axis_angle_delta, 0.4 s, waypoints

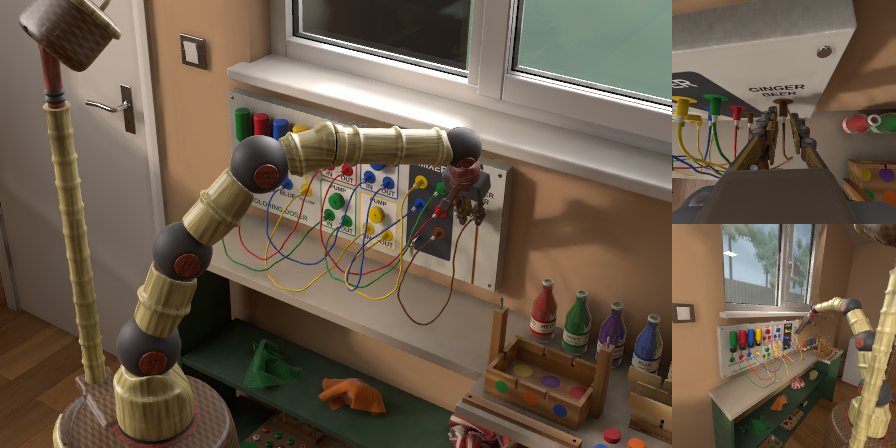R 791 -89 263, 44 31 -84, 40 -91 -12, 20. Base. Camera -512 -1530 1346, 47 73 -50, 84 -54 0

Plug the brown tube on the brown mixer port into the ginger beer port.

position: -4.6 1.9 4.5; rotation: -0.99 0.03 -0.17 3.1
base: 0.0 0.0 0.0
